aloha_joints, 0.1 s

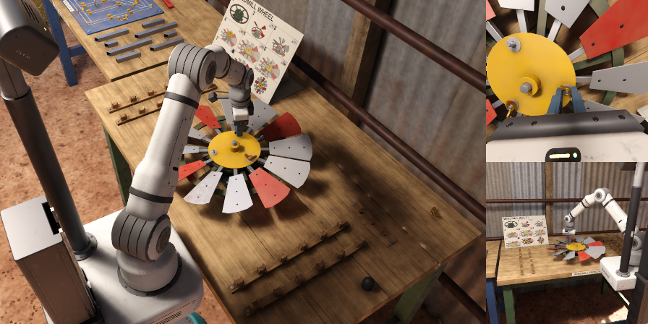R joints -37 42 92 0 46 61, 534 352 95, 0 0 -100, 41 91 0, 17. Torso joints 564. Base. Camera -79 -660 1202, 36 58 -73, 86 -51 2
[-0.638, 0.733, 1.599, 0.002, 0.808, 1.065, 0.15, 0.564, 0.000, 0.000, 0.000]

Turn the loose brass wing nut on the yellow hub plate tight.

[-0.639, 0.731, 1.599, 0.001, 0.809, 1.537, 0.12, 0.564, 0.000, 0.000, 0.000]
